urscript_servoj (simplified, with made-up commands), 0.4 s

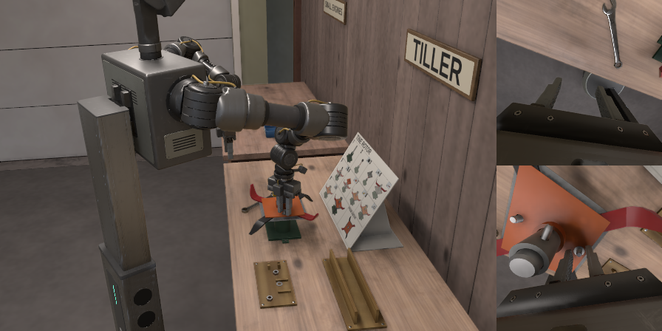R joints 76 18 -114 104 -65 -19 -22, 418 -142 941, 0 0 -100, 28 -96 0, 25. L joints 90 37 -117 114 -65 -11 -36, 440 260 1021, 0 0 -100, -35 -93 0, 64. Torso joints 940. Base. Camera -485 -1333 1808, 49 77 -42, 83 -55 -4
right: servoj([1.3326, 0.3228, -1.9958, 1.8124, -1.1328, -0.3354, -0.3862])
right: rq_move(197)
left: servoj([1.5625, 0.6399, -2.0453, 1.9903, -1.1308, -0.1930, -0.6250])
left: rq_move(106)
set_torso([0.940])
set_base([0.000, 0.000, 0.0000])

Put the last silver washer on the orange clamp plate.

right: servoj([1.3748, 0.4191, -1.9982, 1.9977, -1.1719, -0.3699, -0.0972])
right: rq_move(187)
left: servoj([1.5636, 0.6368, -2.0447, 1.9923, -1.1330, -0.1930, -0.6198])
set_base([0.000, 0.000, -0.0002])
